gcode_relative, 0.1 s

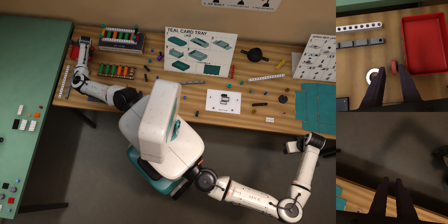R 470 -440 239, 0 -1 -100, -79 62 0, 16. L 76 813 57, -22 26 -94, 76 64 0, 28. Base. Camera -59 -203 1524, 18 25 -95, 72 -69 -4

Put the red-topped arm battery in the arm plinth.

T2 G91 G1 X0.1 Y0.4 Z-1.0 A0.0 B0.0 C-0.3 S28.3
